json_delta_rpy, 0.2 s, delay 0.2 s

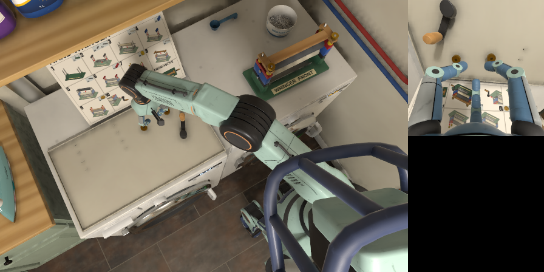R 556 312 103, 0 0 -100, 42 91 0, 37, tips 0 -27 147, 23 13 146, -23 14 146. Base. Camera 125 349 1125, 25 -15 -96, -51 -86 0

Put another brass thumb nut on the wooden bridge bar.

{"arm": {"position": {"x": 1.8, "y": 12.4, "z": -12.3}, "rotation": {"roll": 0.1, "pitch": 0.0, "yaw": 3.4}}}
